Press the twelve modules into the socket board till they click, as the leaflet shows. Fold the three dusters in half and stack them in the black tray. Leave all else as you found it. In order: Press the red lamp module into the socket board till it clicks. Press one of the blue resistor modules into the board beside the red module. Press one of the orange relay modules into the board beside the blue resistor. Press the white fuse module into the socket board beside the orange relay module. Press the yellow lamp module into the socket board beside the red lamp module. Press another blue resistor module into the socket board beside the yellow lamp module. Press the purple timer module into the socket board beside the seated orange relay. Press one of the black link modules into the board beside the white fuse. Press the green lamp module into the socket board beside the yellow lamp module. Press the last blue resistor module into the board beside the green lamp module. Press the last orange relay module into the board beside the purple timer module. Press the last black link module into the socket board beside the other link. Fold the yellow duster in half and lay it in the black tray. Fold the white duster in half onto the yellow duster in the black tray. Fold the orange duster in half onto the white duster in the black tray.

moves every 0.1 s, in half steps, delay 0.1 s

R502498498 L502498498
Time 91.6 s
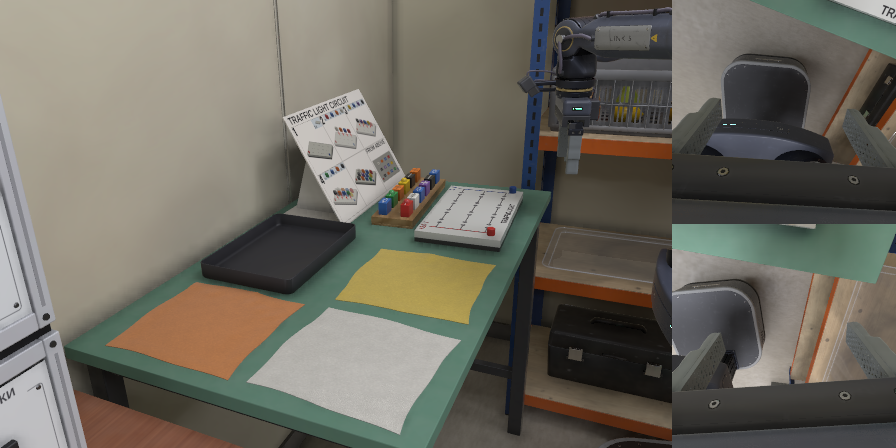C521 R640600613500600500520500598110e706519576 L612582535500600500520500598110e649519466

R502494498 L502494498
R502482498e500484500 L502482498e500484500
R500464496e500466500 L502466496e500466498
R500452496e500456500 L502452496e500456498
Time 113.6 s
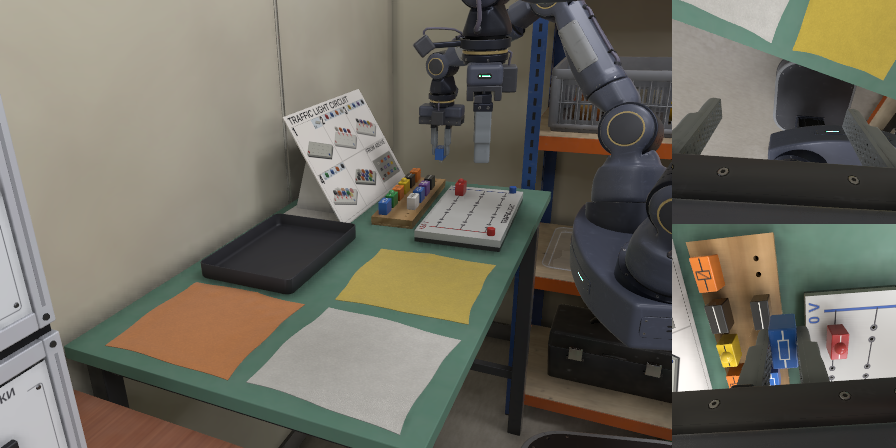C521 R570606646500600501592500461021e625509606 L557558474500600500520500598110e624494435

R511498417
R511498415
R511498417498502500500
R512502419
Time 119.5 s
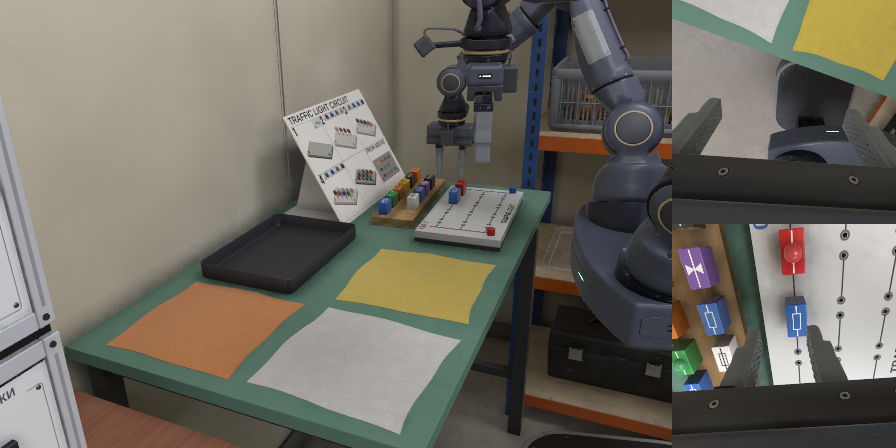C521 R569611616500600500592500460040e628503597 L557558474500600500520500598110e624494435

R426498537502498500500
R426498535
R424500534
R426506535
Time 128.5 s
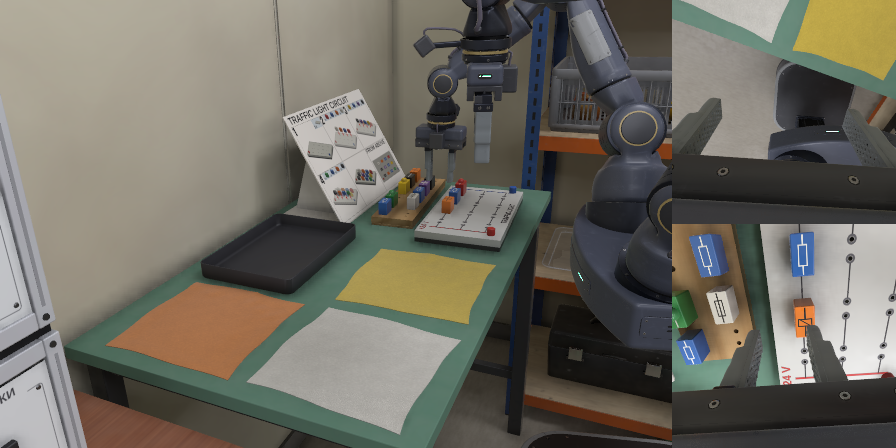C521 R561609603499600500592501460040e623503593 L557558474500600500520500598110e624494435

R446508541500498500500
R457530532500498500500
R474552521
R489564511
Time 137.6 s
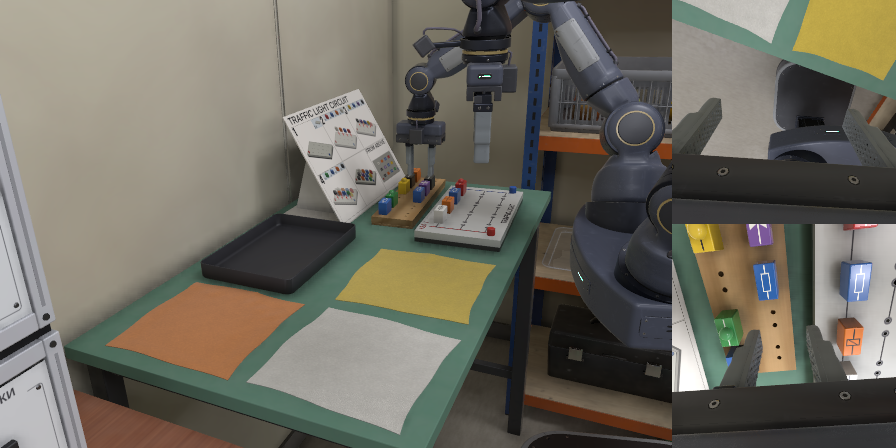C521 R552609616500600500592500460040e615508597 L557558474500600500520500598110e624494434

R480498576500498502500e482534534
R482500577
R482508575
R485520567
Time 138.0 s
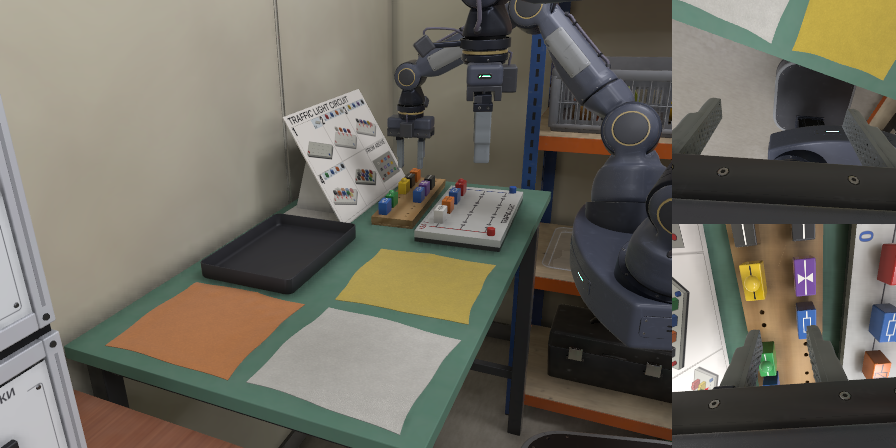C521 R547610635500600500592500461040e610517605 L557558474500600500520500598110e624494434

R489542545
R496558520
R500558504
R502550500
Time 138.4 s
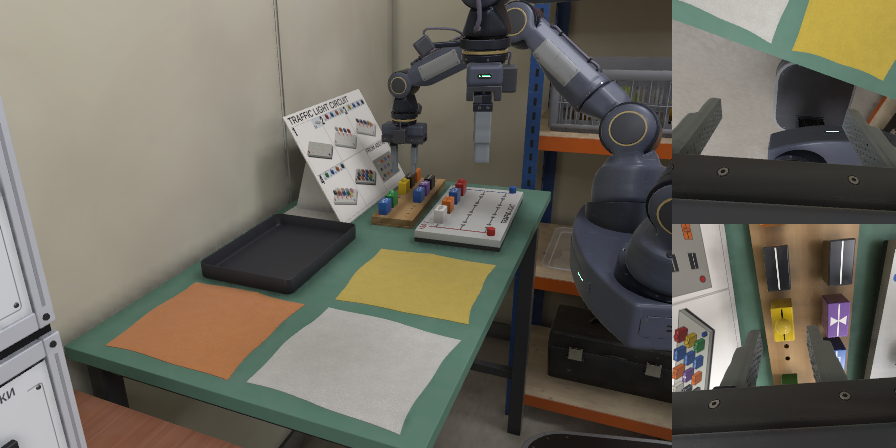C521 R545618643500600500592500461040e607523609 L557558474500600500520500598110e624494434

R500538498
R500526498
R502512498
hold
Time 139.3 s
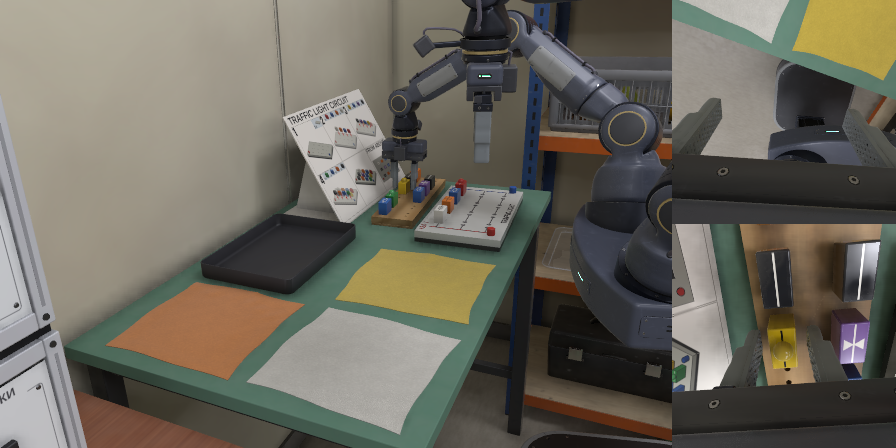C521 R545627643500600500592500461040e604527610 L557558474500600500520500598110e624494434

R502498498
hold
hold
hold
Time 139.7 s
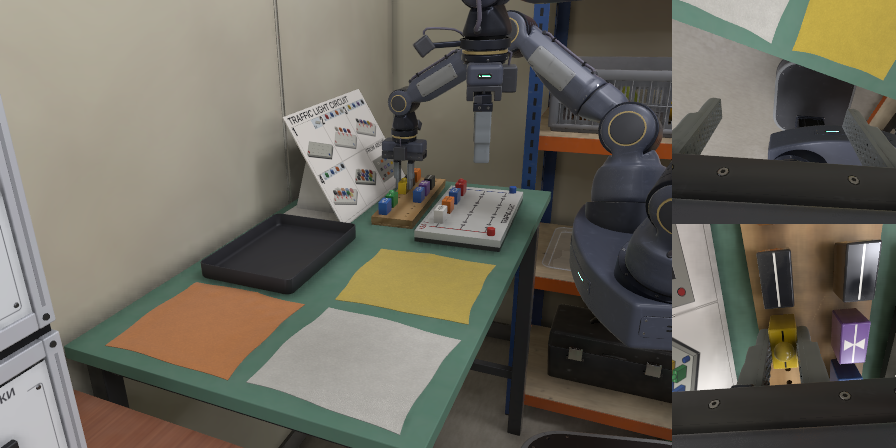C521 R545627643500600500592500461021e604527610 L557558474500600500520500598110e624494434

hold
R502488498
R502476498
R500460498
R500448498
R502436498
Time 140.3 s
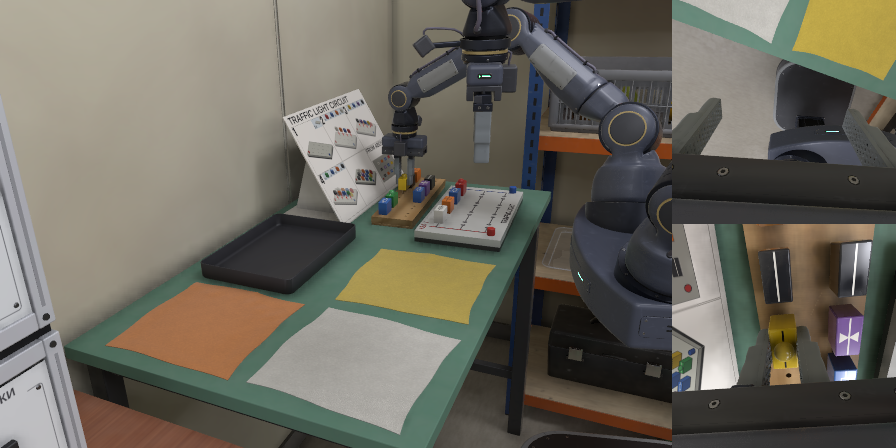C521 R545622643500600500592501461021e606524609 L557558474500600500520500598110e624494434

R506430499
R523434492
R544448482
R561468476
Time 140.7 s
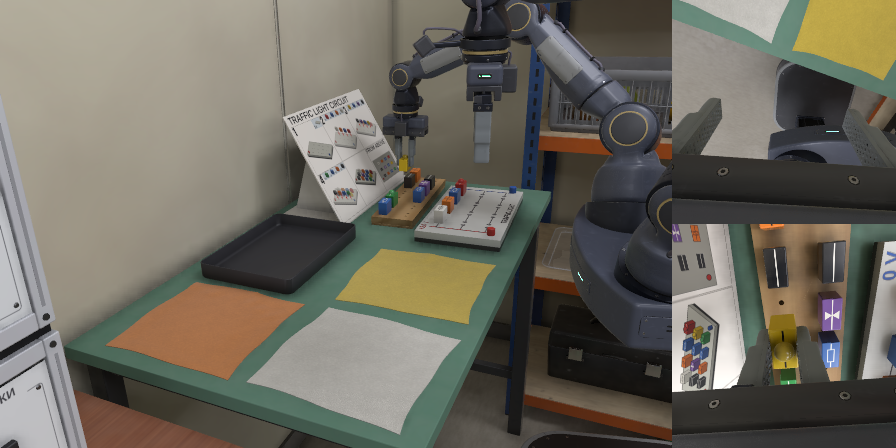C521 R548608642499600500592501461021e612516606 L557558474500600500520500598110e624494434

R571488473
R577498470500502498500e557462492
R575500469
R575498469
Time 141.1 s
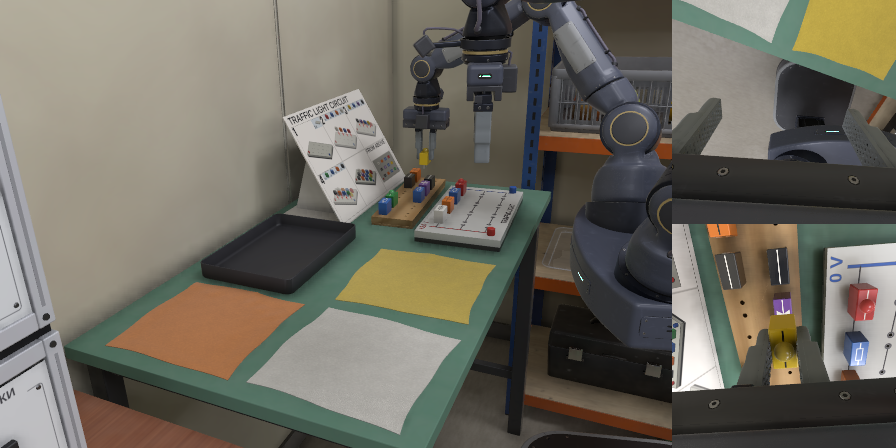C521 R560606637500600501592501461021e621509604 L557558474500600500520500598110e624494435

R573498471
R575498471
R577500472498502500500
R575500471
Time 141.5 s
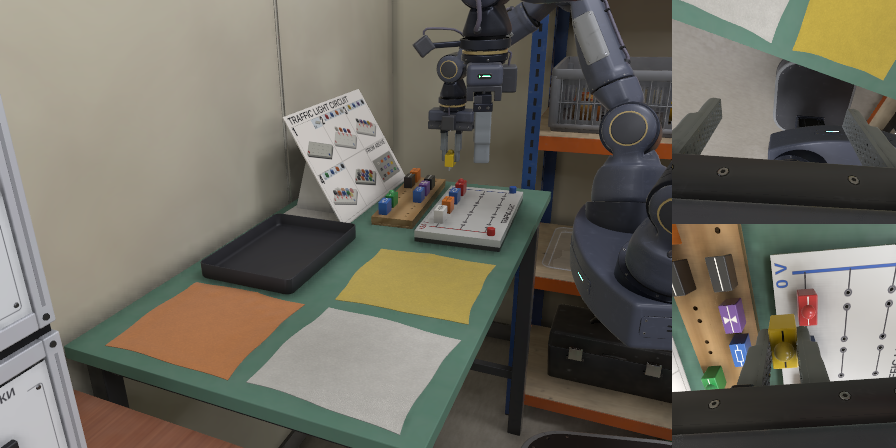C521 R576606631500600501592500461021e633503600 L557558474500600500520500598110e624494435

R573504471
R561522474
R546542483
R525552490
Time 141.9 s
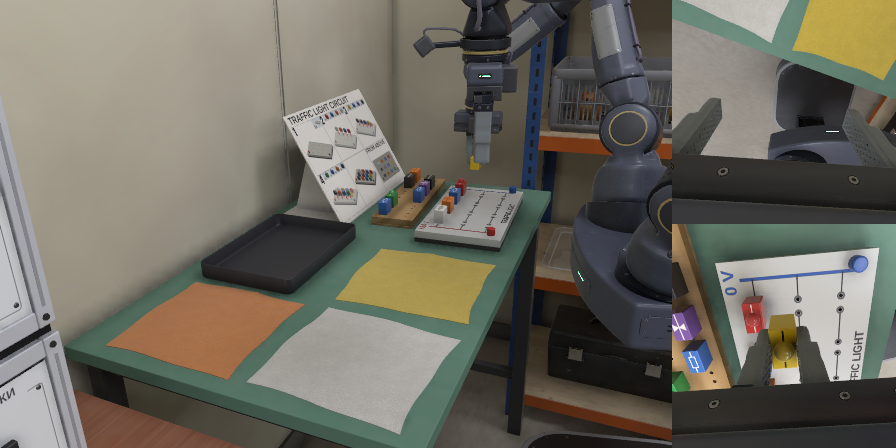C521 R590608625500600500592500460021e643499596 L557558474500600500520500598110e624494435

R508550497
R502540498
R502528498
R502514498
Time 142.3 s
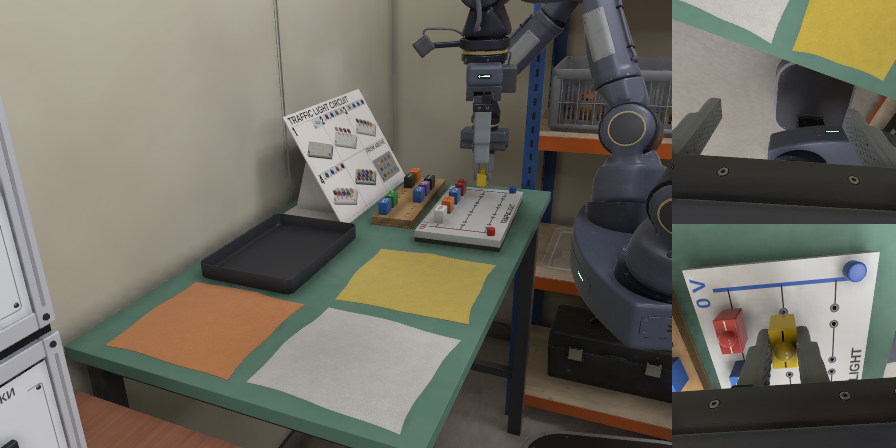C521 R593619624500600500592500460021e638501600 L557558474500600500520500598110e624494435

hold
hold
hold
R500500500
R500504500
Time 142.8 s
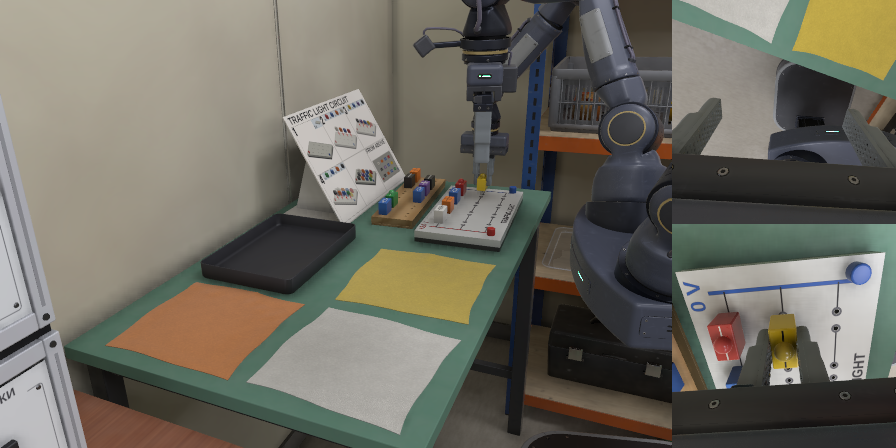C521 R593620624500600500592500460021e637501600 L557558474500600500520500598110e624494435

R500508500
R502508500
R502508498
R502508498
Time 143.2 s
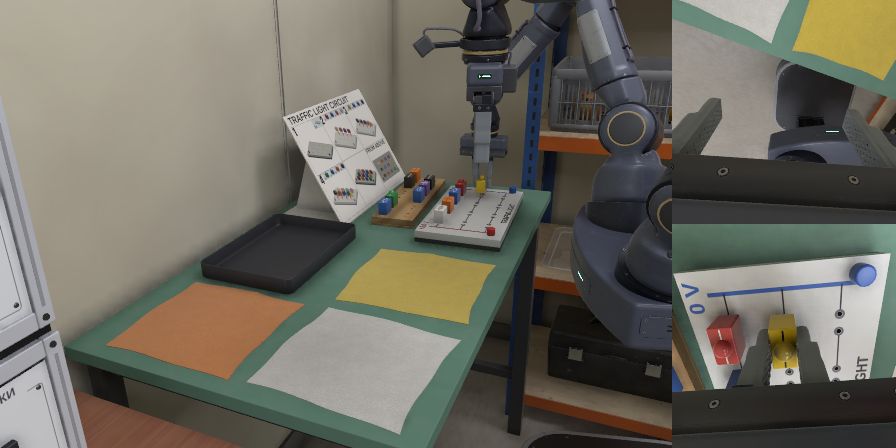C521 R593622624500600500592500460021e636502601 L557558474500600500520500598110e624494435

R500506500
R500504500
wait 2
R500506500
R500512500
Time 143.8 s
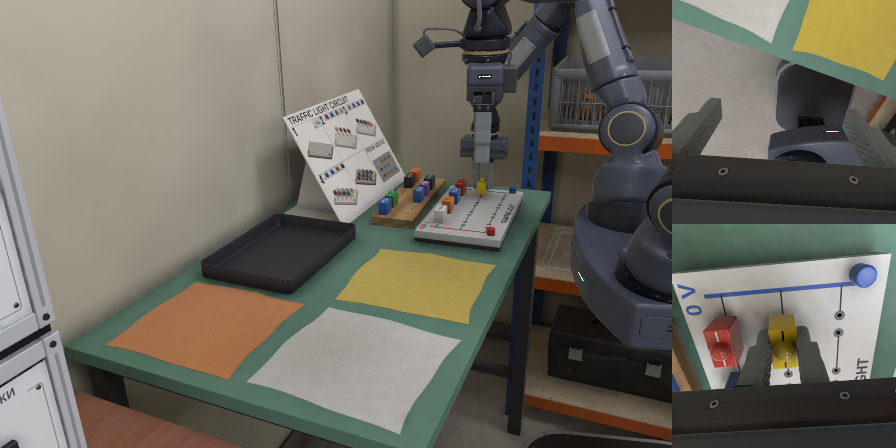C521 R593623624500600500592500460021e635502601 L557558474500600500520500598110e624494435

R500516500
R500518500
R500520500
R500522500
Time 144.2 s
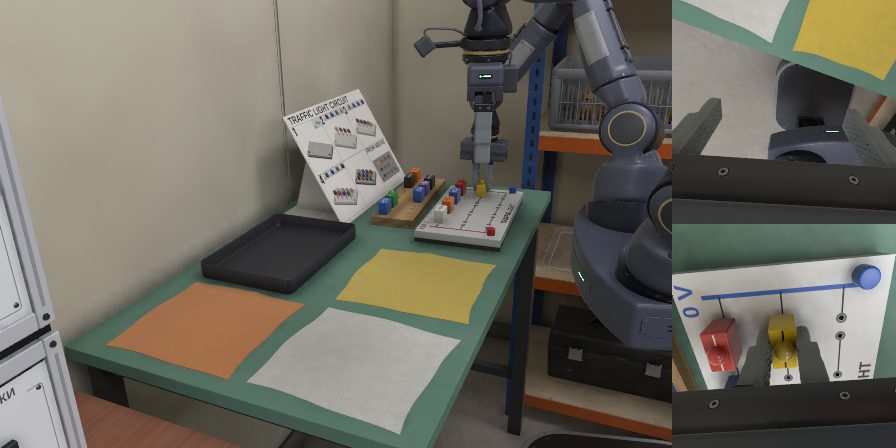C521 R593625624500600500592500460021e634503602 L557558474500600500520500598110e624494435

hold
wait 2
R500512500
R500506500
R500500500
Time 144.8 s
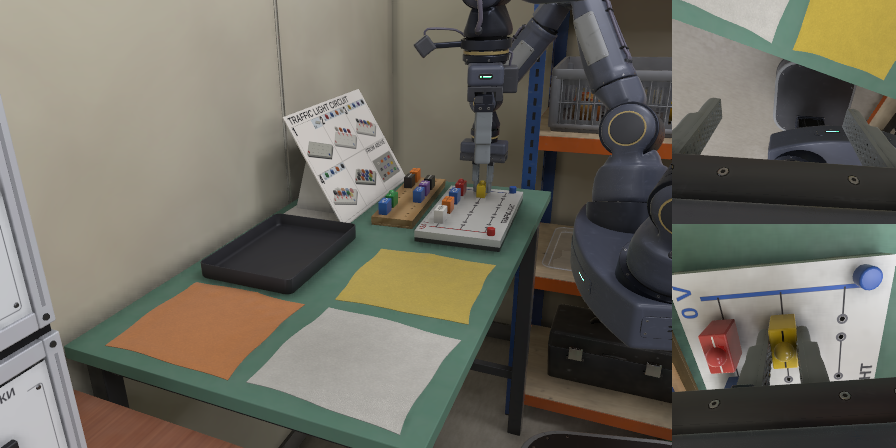C521 R593625624500600500592500460021e634503602 L557558474500600500520500598110e624494435

R500494500
hold
hold
hold
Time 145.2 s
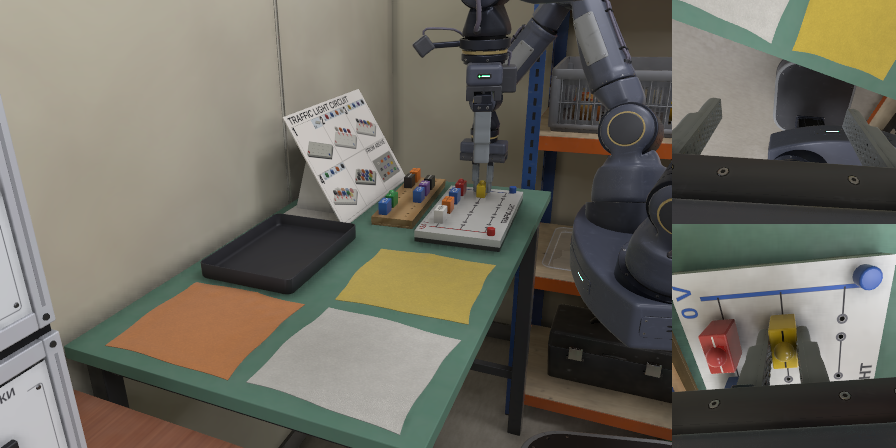C521 R593625624500600500592499460021e634503602 L557558474500600500520500598110e624494435

R500494500502502502519
hold
hold
R500494500500500500500
hold
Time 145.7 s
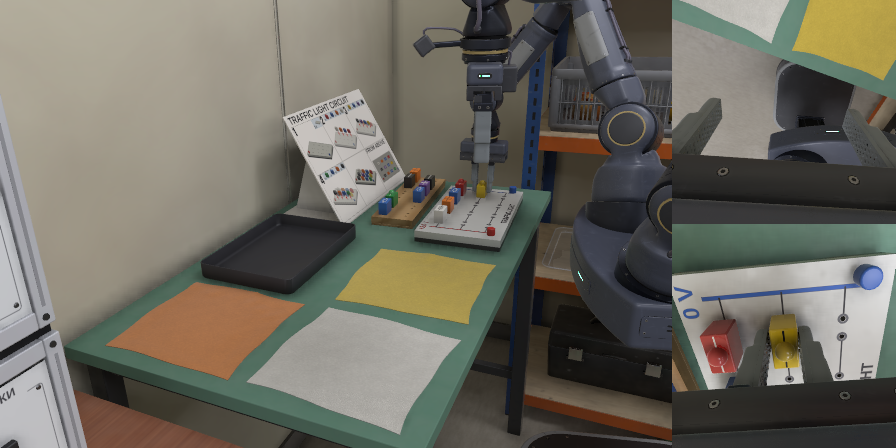C521 R593625624500600500591500459032e634503601 L557558474500600500520500598110e624494435

hold
hold
hold
R502486498
R502474498
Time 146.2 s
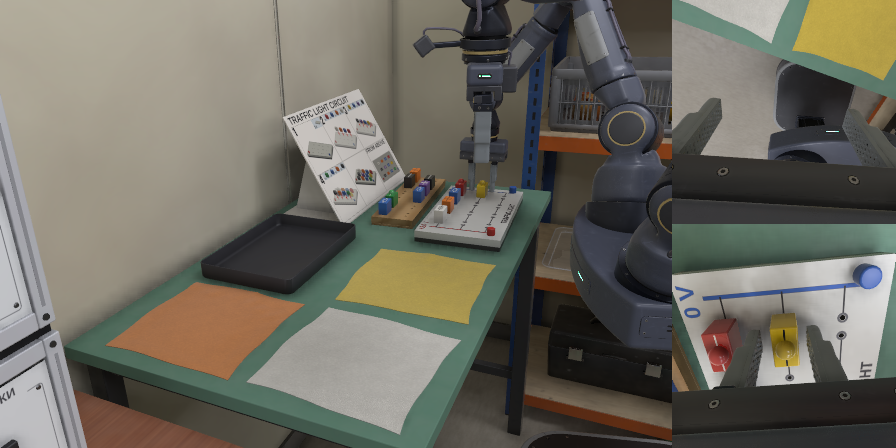C521 R593624624500600500591500459040e635503601 L557558474500600500520500598110e624494435

R502458498
R498446500
R482440500
R464448498
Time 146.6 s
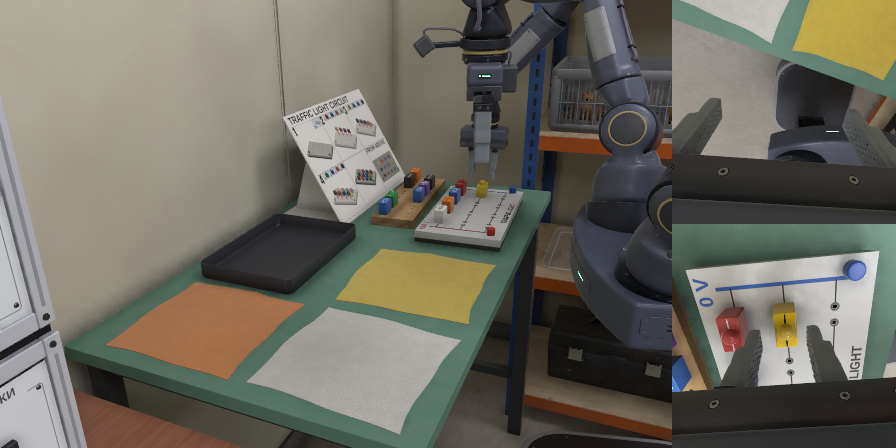C521 R593615624500600500591500459040e639500598 L557558474500600500520500598110e624494435

R442468500
R430488501500498500500
R424498500
R424498500
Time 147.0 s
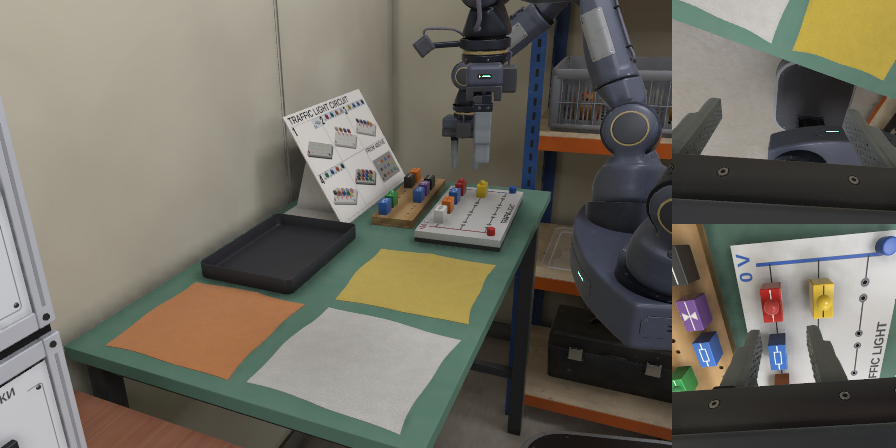C521 R580609625500600500592500460040e636501598 L557558474500600500520500598110e624494435

R424498500
R422500500e446528515
R424502500
R428510501500498500500
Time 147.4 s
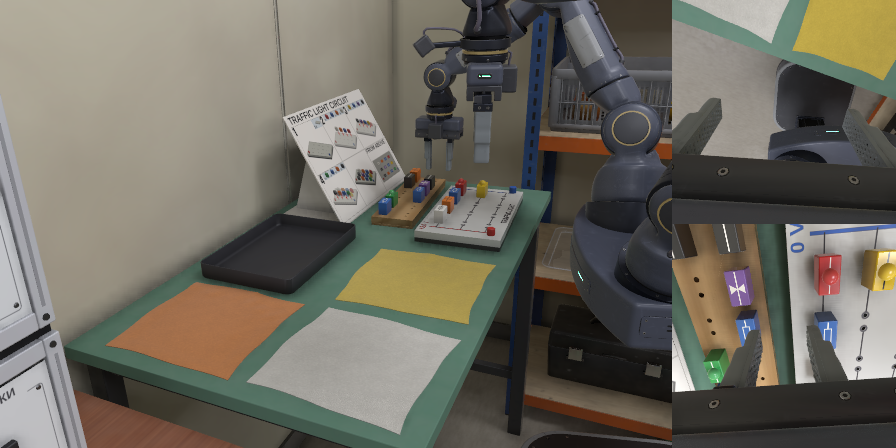C521 R563609625500600500592500460040e625506600 L557558474500600500520500598110e624494435

R444532500
R470556501
R490564501502500502500
R498558500
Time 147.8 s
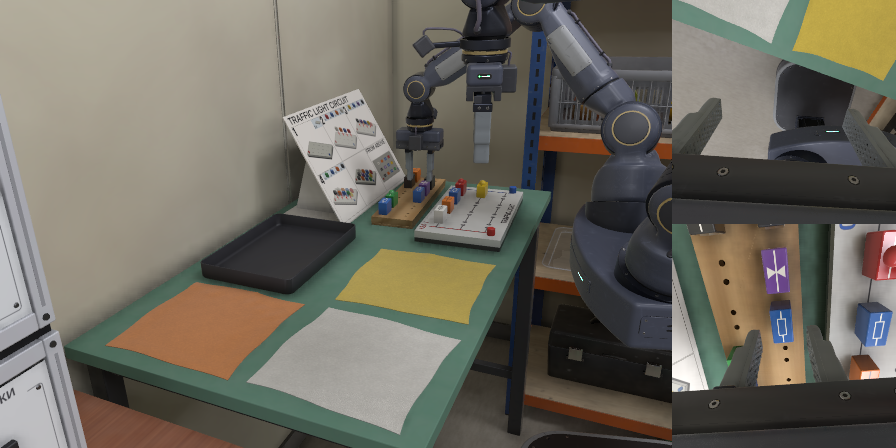C521 R553618625501600500592499461040e614513603 L557558474500600500520500598110e624494434

R502544498
R502532498
R502516500
hold
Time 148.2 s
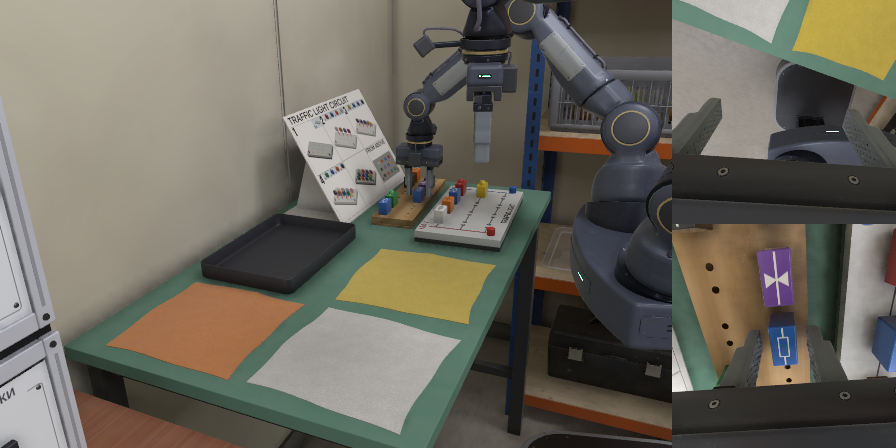C521 R553627625500600500592500461040e609517604 L557558474500600500520500598110e624494434

hold
hold
R500498498500500500460
hold
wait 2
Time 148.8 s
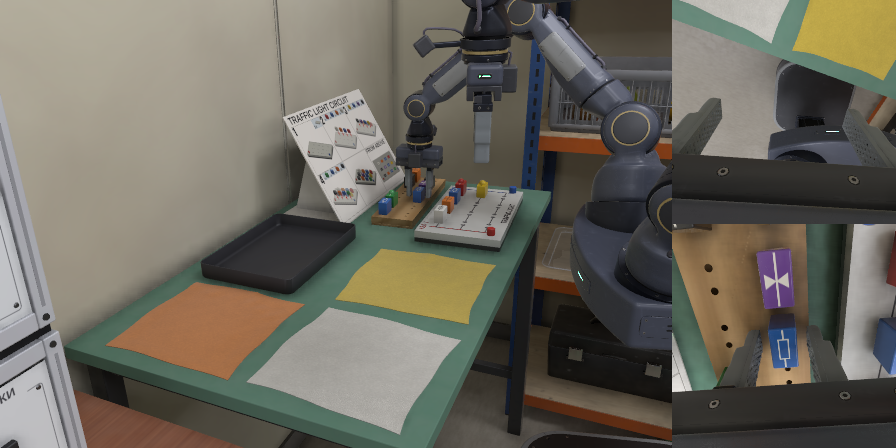C521 R553627625500600500592500461037e609517604 L557558474500600500520500598110e624494434

hold
hold
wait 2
R502486500
R502472500
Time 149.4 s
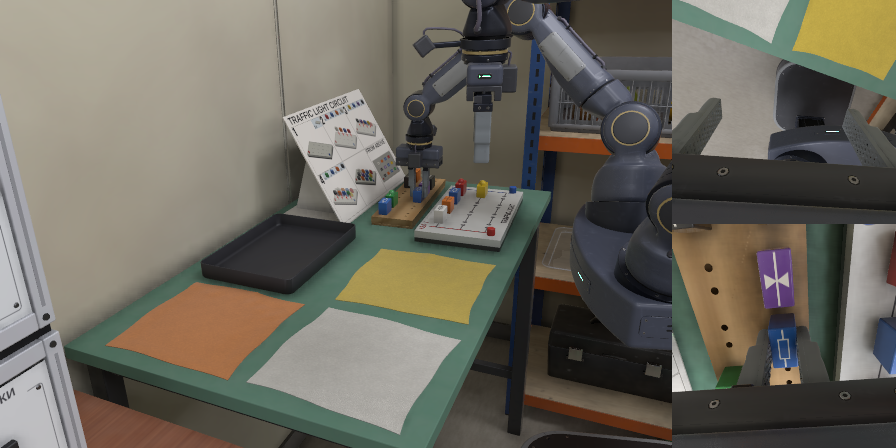C521 R553626625500600500592500461021e609517604 L557558474500600500520500598110e624494434

R502456498
R502444498
R502432498
R509428495
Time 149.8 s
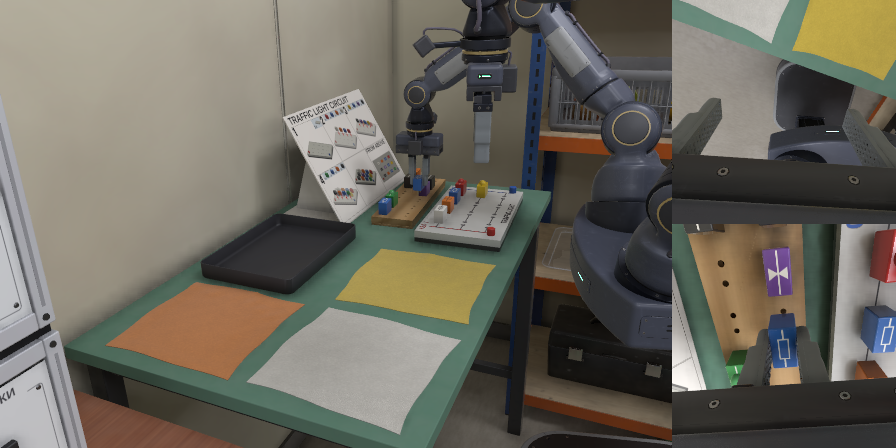C521 R553617625500600500592500461021e612514603 L557558474500600500520500598110e624494434

R528440485
R549456477
R563476470500502500500
R568492467
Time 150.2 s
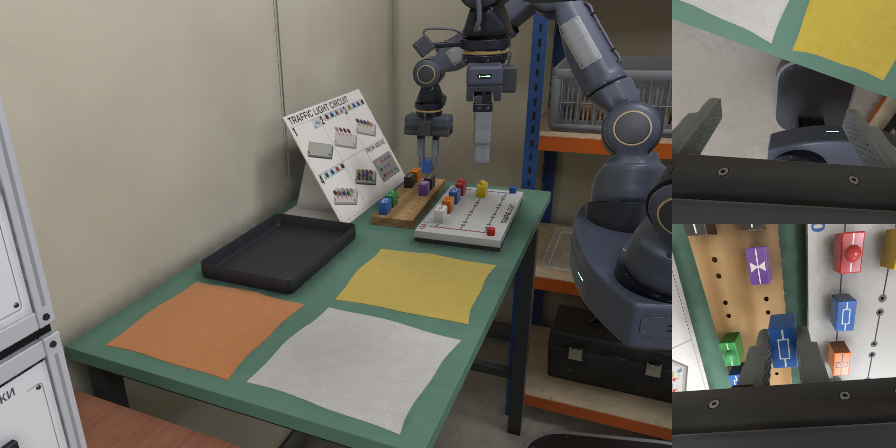C521 R560606622500600501592501461021e621506599 L557558474500600500520500598110e624494435

R572498465
R572498465
R572500463500502500500
R572504463
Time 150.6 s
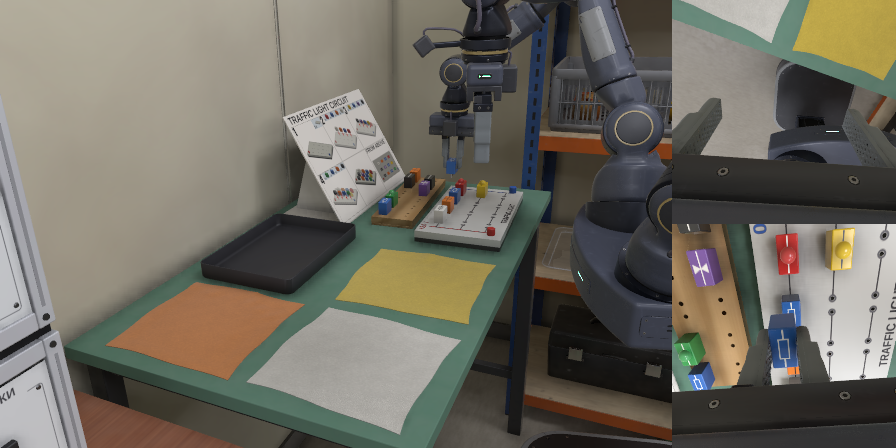C521 R576606614499600501592501460021e635499595 L557558474500600500520500598110e624494435

R564518468
R553536475
R531550487
R513554493e472514519
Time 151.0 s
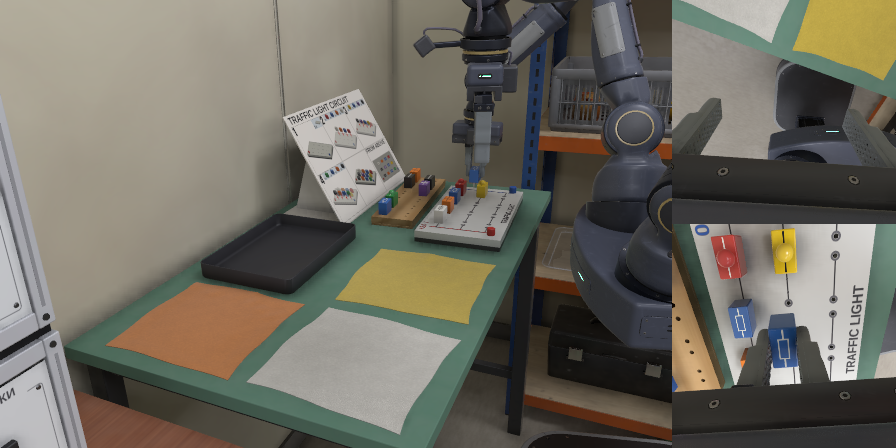C521 R586611609500600501592501460021e640497593 L557558474500600500520500598110e624494435

R502544498e470516519
R502532500
R502514500
hold
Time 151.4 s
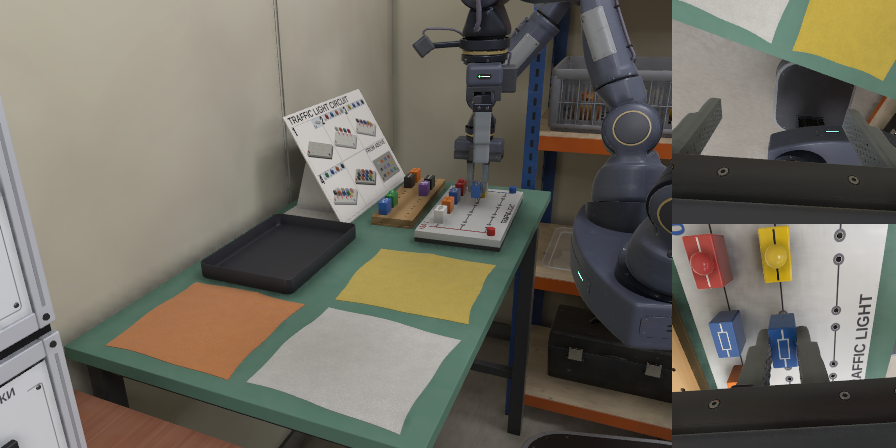C521 R587620608500600500592500460021e634500597 L557558474500600500520500598110e624494435

R500498498
hold
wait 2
R502502500
R500506500
